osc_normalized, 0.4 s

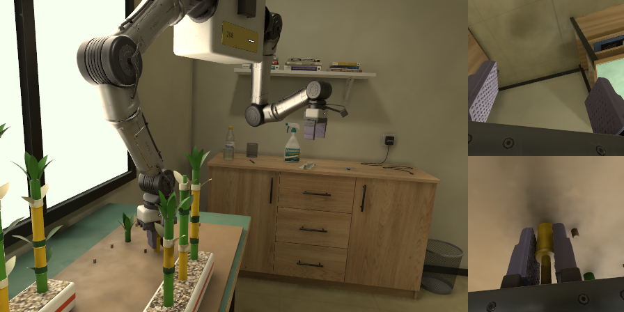R 103 -374 39, 0 0 -100, -29 -96 0, 17. L 273 264 309, 0 0 -100, 0 -100 0, 94. Base. Camera 758 -923 441, -58 79 -18, 80 60 4

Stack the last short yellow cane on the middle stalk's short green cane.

[0.001, -0.015, 0.153, 0.000, 0.000, 0.000, 1.00, 0.000, 0.000, 0.000, 0.000, 0.000, 0.000, -1.00, 0.000, 0.000, 0.000]
